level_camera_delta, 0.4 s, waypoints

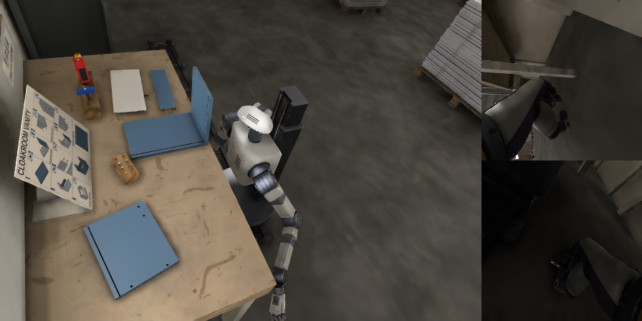R -33 1892 1177, 0 100 0, 18 0 -98, 6, tips 17 32 106, 18 62 108, 7 44 74, -10 40 66, -21 39 60. L 471 1606 336, 51 79 -35, 49 7 87, 8, tips 18 -30 106, 18 -64 108, 6 -43 74, -10 -40 66, -22 -39 60. Base. Camera 1888, 13 76 63, 99 -16 0

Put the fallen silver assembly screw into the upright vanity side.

R500500500500502500494t500503500i500495500m500500500r500500500l500500500 L500500500500500500501t500500500i500500500m500500500l500500499 B500499500
